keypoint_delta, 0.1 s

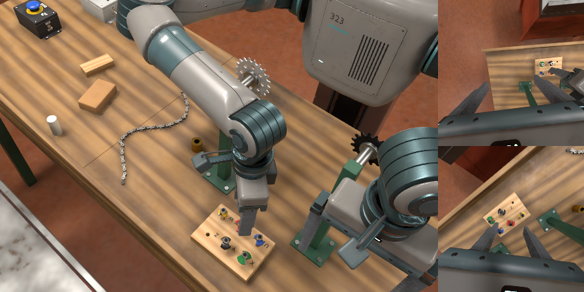R 71 726 395, 0 100 0, -7 0 100, 70. L 208 585 225, 0 100 0, -79 0 61, 128. Camera 836, 3 79 61, 100 -3 0

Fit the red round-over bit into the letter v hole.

R500464500500500500500500500 L500500500500500500500500500
